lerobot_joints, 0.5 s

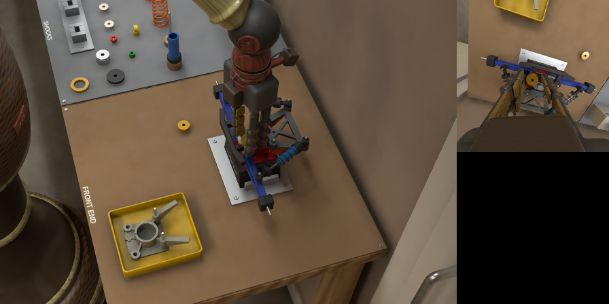R joints 4 28 31 76 0 45 131, 676 -44 146, 1 0 -100, -71 70 -1, 37. Torso joints 341. Camera 738 -822 1191, -7 57 -82, 99 15 2
{"j1.pos": 3.9, "j2.pos": 27.7, "j3.pos": 30.6, "j4.pos": 76.4, "j5.pos": -0.3, "j6.pos": 44.6, "j7.pos": 130.7, "grip.pos": 28, "t1.pos": 341.4}

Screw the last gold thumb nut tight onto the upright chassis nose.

{"j1.pos": 3.8, "j2.pos": 26.2, "j3.pos": 30.0, "j4.pos": 77.0, "j5.pos": -0.3, "j6.pos": 46.2, "j7.pos": 129.5, "grip.pos": 28, "t1.pos": 341.4}
